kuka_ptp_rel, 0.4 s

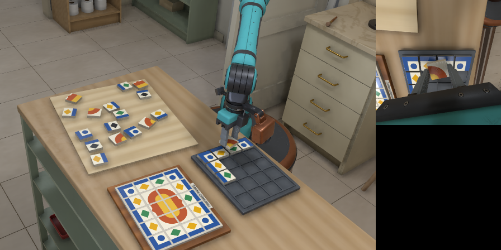R joints -35 3 101 -1 77 -55, 571 334 930, 0 -1 -100, -100 -1 0, 44. Camera 1524 989 1824, -60 -53 -60, -71 70 9

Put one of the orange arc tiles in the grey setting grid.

PTP_REL {A1 -2.36, A2 1.52, A3 -0.47, A4 -0.15, A5 -0.74, A6 10.06}
GRIP(34.9)
